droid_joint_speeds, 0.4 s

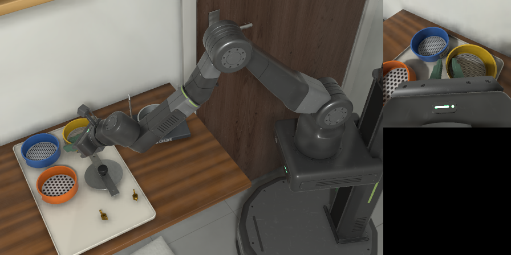R joints -9 56 73 -84 29 -73, 831 3 35, 71 -37 -59, -47 -88 0, 24. Torso joints 372. Base. Camera 596 1022 1140, -8 -68 -73, -99 13 -1

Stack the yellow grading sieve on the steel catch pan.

[0.00, 0.00, 0.00, 0.01, 0.00, -0.01, 1.00, 0.000, 0.000, 0.000, 0.000]
